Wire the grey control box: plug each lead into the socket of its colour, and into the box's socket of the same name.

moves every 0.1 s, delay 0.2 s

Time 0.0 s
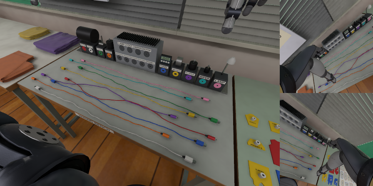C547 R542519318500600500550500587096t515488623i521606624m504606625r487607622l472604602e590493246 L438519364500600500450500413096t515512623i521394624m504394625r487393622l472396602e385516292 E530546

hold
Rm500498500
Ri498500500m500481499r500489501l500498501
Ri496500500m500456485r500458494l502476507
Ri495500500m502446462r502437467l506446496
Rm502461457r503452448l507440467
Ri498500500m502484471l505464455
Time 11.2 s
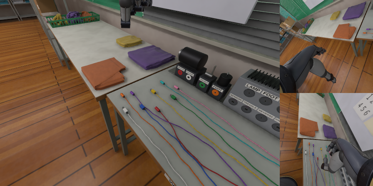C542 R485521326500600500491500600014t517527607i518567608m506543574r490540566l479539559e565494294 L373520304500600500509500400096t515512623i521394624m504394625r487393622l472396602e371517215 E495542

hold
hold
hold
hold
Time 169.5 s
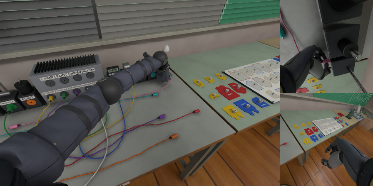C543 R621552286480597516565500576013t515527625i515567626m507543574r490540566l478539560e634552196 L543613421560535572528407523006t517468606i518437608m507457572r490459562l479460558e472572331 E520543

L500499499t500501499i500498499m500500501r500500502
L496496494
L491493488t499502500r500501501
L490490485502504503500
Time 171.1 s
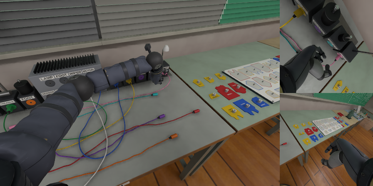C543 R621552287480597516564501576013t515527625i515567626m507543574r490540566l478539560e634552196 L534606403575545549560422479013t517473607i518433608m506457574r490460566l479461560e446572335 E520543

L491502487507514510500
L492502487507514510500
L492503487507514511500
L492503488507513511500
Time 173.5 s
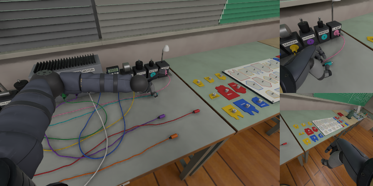C543 R621552287480597516564500576013t515527625i515567626m507543574r490540566l478539560e634552196 L520618380550586511522500402013t517473607i518433608m506457574r490460566l479461560e424566332 E520543

L499507501
L499513501
L500515501
L500513500
L500510500
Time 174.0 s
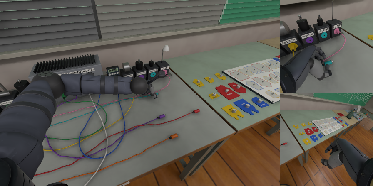C543 R621552287480597516564500576013t515527625i515567626m507543574r490540566l478539560e634552196 L520622381550586511522500402013t517473607i518433608m506457574r490460566l479461560e424567332 E520543

L500506500
L500504500
hold
L500503499
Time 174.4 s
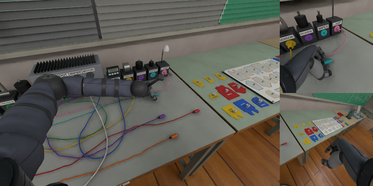C543 R621552287480597516564500576013t515527625i515567626m507543574r490540566l478539560e634552196 L520625381550586512522501402013t517473607i518433608m506457574r490460566l479461560e424570332 E520543

Lt500496500i500504501
R500500500 Lt500495500
Li499500500
hold
Lt500499500
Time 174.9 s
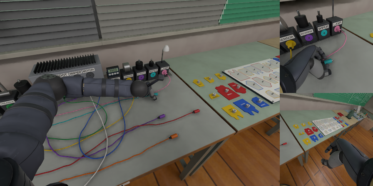C543 R621552286480597516565500576013t515527625i515567626m507543574r490540566l478539560e634552196 L520625381550586512522501402008t517469607i518435608m506457574r490460566l479461560e424570332 E520543

Lt500499500
Lt500498500
Lt500497500
hold
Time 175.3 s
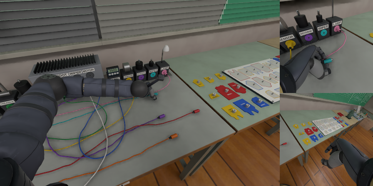C543 R621552286480597516564500576013t515527625i515567626m507543574r490540566l478539560e634552196 L520625381550586512522501402007t517467607i517434607m506457574r490460566l479461560e424570332 E520543

hold
hold
hold
Lt500502499i500501500
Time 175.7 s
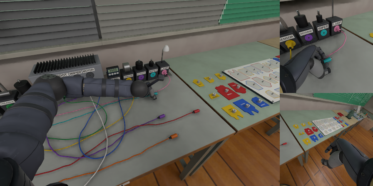C543 R621552286480597516564500576013t515527625i515567626m507543574r490540566l478539560e634552196 L520625381550586512522501402005t517465607i517434607m506457574r490460566l479461560e424570332 E520543

Lt501495496i501508497m500500498r500500498l500499498
Lt502486491i503515493m500500497r500500497l501500497
Lt503481488i504519490m500500497r500500497l501500497
Lm500500497r500500497l501500497
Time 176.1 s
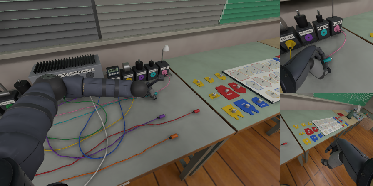C543 R621552286480597516564500576013t515527625i515567626m507543574r490540566l478539560e634552196 L520625381550586512522501402001t518463605i518437606m506457573r490460565l479461559e424570332 E520543

Lm500500497r500500497
Lt503482489i504518490m500500497r500500497l500500498
Li504519490m500500497r500500497l500500498
Lt503482488m500500497l500499498
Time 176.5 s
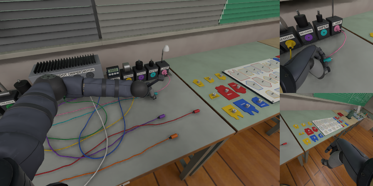C543 R621552286480597516564500576013t515527625i515567626m507543574r490540566l478539560e634552196 L520625381550586512522501402000t517462605i518437606m506457569r490460561l479461555e424570332 E520543

L500501500
L500497500499497498500t503481488i504520489m500500497r500499498l500499498
L500492500497493496500
L501488501496489493500t503482488i504518489m500499498l500499498
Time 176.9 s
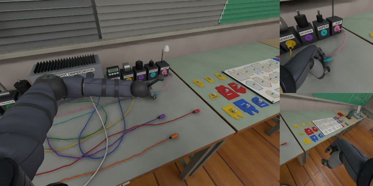C543 R621552286480597516564500576013t515527625i515567626m507543574r490540566l478539560e634552196 L520625381550586512522500402000t517462605i518438607m506457566r490460558l479460553e424570332 E520543

L502487502495486491500t502486491i503515491m500499498r499499499
L502489503494485491500t502490494i502511494r499499498l500499498
L502489504494485491500t501492495i501509495m500499499r500499499l500499499
L502489505494484491500r500498499
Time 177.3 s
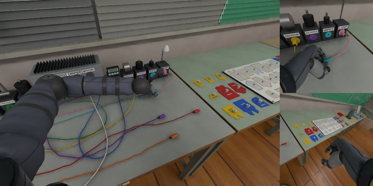C543 R621552286480597516564500576013t515527625i515567626m507543574r490540566l478539560e634552196 L521620382557581516538491408000t518462605i519438607m506456563r490459556l478459551e425570332 E520543

L503490505495484491500r500498500
L504490505495484491500
L504490506494484491500
L504491507494485491500
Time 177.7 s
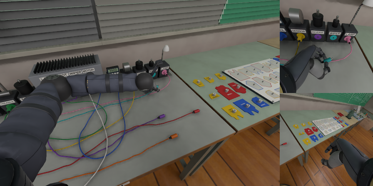C543 R621552286480597516564500576013t515527625i515567626m507543574r490540566l478539560e634552196 L522615384564573525558475423001t517462605i518438607m506455562r490457555l478458550e429571333 E520543

L504492508495485491500
L504493508495484490500
L504494508494484490500
L504495509494484491500
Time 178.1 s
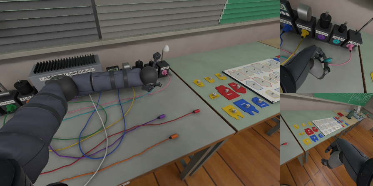C543 R621552286480597516564500576013t515527625i515567626m507543574r490540566l478539560e634552196 L524611388567566534570460441001t517462605i518438607m506455562r490457555l478458550e434572334 E520543

L504495509495485491500
L504496509495485491500
L504497509494484491500
L504498509494484491500
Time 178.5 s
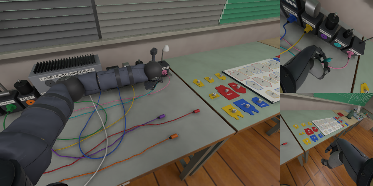C543 R621552286480597516564500576013t515527625i515567626m507543574r490540566l478539560e634552196 L526609392567561543574447459001t517462605i518438607m506455562r490457555l478458550e438573334 E520543

L503499510495485491500
L502501511495485490500
L502503511494484490500
L502504510494484491500
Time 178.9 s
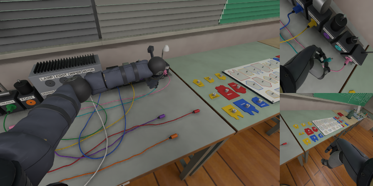C543 R621552286480597516564500576013t515527625i515567626m507543574r490540566l478539560e634552196 L527608396563556553573434482001t517462605i518438607m506455562r490457555l478458550e444574334 E520543

L501505510495484491500
L500506511495484491500
L499508511495485491500
L498509511495488492500
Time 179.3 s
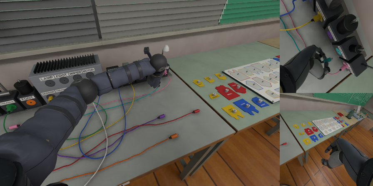C543 R621552286480597516564500576013t515527625i515567626m507543574r490540566l478539560e634552196 L528610401557552563565424505001t517462605i518438607m506455562r490457555l478458550e449576334 E520543

L497510510496491494500
L498506508498494497500
L498502506500498499500
hold
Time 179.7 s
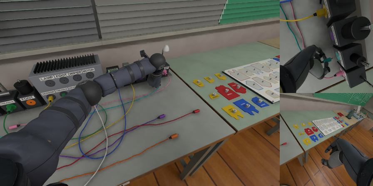C543 R621552286480597516564500576013t515527625i515567626m507543574r490540566l478539560e634552196 L527614406551551569554419520001t517462605i518438607m506455562r490457555l478458550e453577333 E520543

L498500502
L499500501
hold
hold
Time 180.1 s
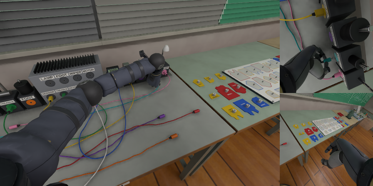C543 R621552286480597516564500576013t515527625i515567626m507543574r490540566l478539560e634552196 L526614408551551569554418520001t517462605i518438607m506455562r490457555l478458550e454577333 E520543

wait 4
L499500502498501499500
L498500505t501493497i501508497m500500501l500500501
L497500506498501499500t501494497i501506497
L498500504t501495497
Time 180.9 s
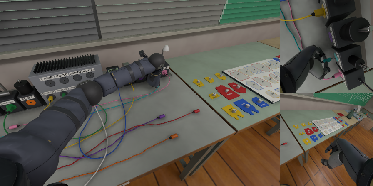C543 R621552286480597516564500576013t515527625i515567626m507543574r490540566l478539560e634552196 L526614408552551568554418521001t517462605i518438607m506455562r490457555l478458550e454577333 E520543

L498499504500500500500t501495498i501505498
L499499504t501496498
L498500504
L498500504
